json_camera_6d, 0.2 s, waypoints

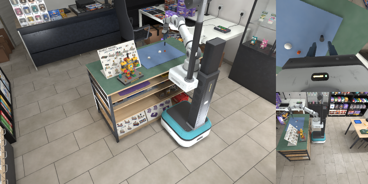R 350 -690 2332, 4 76 65, 58 -55 60, 39. Base. Camera 1120, -4 -76 -65
{"arm": {"position": [0.350, -0.690, 2.332], "rotation": [-0.812, -0.357, 0.462, 0.582, -0.548, 0.600], "gripper": 0.039}, "base": [0.000, 0.000, 0.000]}

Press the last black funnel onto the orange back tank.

{"arm": {"position": [0.350, -0.675, 2.346], "rotation": [-0.812, -0.357, 0.462, 0.582, -0.548, 0.600], "gripper": 0.039}, "base": [0.000, 0.000, 0.000]}
